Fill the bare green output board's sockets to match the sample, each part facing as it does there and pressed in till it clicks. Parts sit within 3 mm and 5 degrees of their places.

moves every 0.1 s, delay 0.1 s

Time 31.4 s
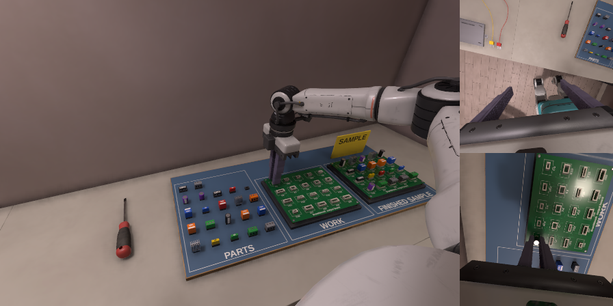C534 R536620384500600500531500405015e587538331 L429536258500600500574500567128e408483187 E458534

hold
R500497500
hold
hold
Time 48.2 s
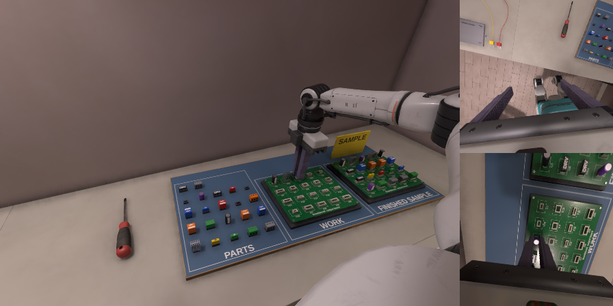C534 R557620391501600500531500405015e594540327 L429536258500600500574500567128e408483187 E458534

R499498500
hold
hold
R499498500500500501516
hold
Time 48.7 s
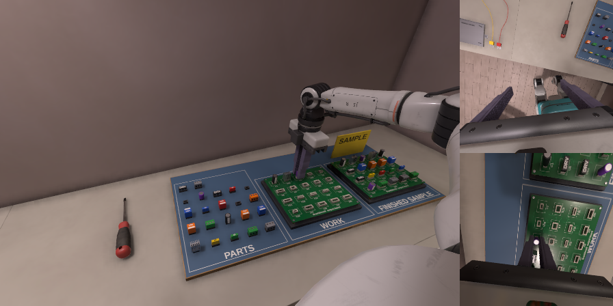C534 R557620391500600500531500405015e594540327 L429535258500600500574500567128e408483187 E458534

hold
hold
hold
R501500499
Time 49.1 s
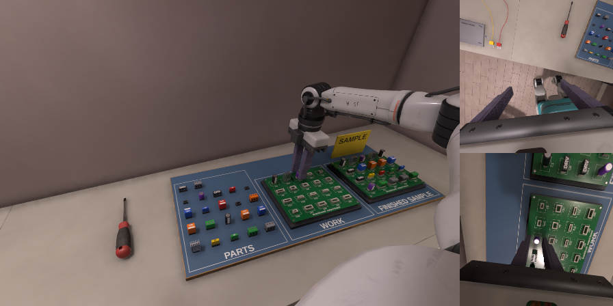C534 R557620391500600500531500405031e594540327 L429535258500600500574500567128e408483187 E458534

R501497500
R501490500
R498485498
R493485494
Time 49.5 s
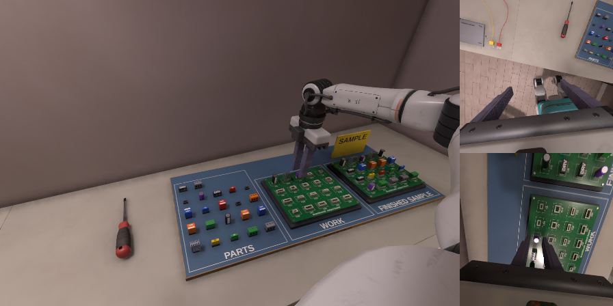C534 R557616391499600500531501405031e595540326 L429536258500600500574500567128e408483187 E458534

R485488487
R476493480
R467495474
R461496469e496495502
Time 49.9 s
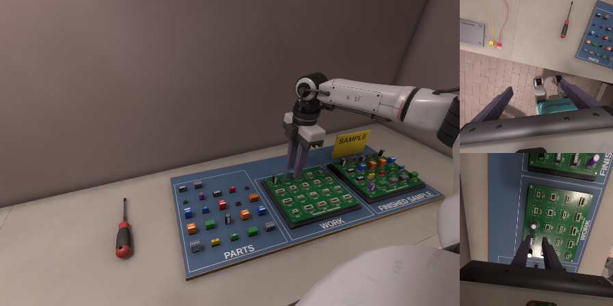C534 R546612383500600501531501405031e596540326 L429536258500600500574500567128e408483187 E458534

R458497466e493494504
R457498465e489492507
R457499465e485493510
R457500466
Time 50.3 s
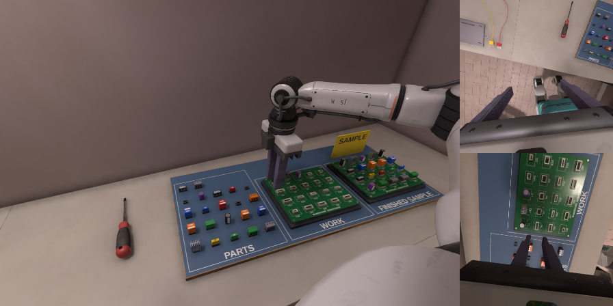C534 R527611368500600501531501405031e591536329 L429536258500600500574500567128e408483187 E458534

R458502465
R457503465
R457505466
R457507466e466490514
